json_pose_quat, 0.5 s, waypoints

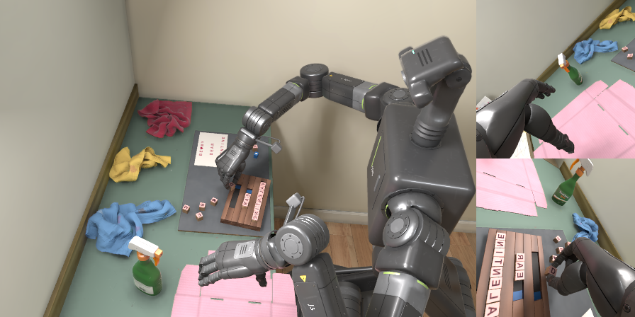R 470 -70 74, 0 0 -100, 54 84 0, 5, tips 15 32 124, 16 60 125, 6 45 63, -10 43 56, -22 42 51. L 377 349 276, 0 0 -100, -100 0 0, 96, tips 15 12 123, 21 -106 124, 4 -106 125, -13 -107 122, -28 -104 102. Base. Camera 337 762 1014, 10 -71 -70, -97 -22 8
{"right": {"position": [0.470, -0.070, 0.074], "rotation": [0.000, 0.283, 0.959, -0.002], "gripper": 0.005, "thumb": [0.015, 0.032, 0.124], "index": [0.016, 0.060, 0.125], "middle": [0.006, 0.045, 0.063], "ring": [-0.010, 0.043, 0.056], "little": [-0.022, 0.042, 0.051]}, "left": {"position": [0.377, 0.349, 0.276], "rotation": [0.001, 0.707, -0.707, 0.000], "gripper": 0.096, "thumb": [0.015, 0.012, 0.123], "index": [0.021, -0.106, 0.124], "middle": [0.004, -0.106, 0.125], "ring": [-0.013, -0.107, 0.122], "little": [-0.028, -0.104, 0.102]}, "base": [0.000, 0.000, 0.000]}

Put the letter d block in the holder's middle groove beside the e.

{"right": {"position": [0.446, -0.077, 0.074], "rotation": [0.001, -0.156, 0.988, 0.000], "gripper": 0.000, "thumb": [0.017, 0.045, 0.120], "index": [0.017, 0.048, 0.121], "ring": [-0.010, 0.044, 0.055]}}
